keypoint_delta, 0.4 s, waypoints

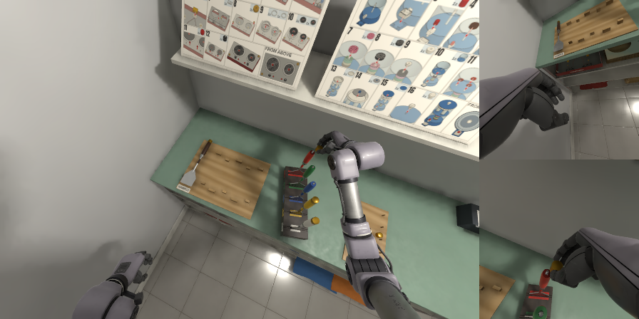R 323 644 366, -31 94 14, 40 0 92, 18, tips 15 31 124, 22 64 125, 5 63 125, -12 42 56, -28 41 51. L -339 779 -64, 3 98 -21, 7 -21 -98, 26, tips 15 -26 124, 22 -68 126, 5 -68 126, -11 -40 66, -27 -38 59. Base. Camera 993, 0 90 44, 100 0 0

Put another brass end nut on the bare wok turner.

R495501497509500518497499491t501511497i499494498m500495498r500500500l500500500 L500500500501499496500501505t500500500i500500500m500500500r500500500l500500499
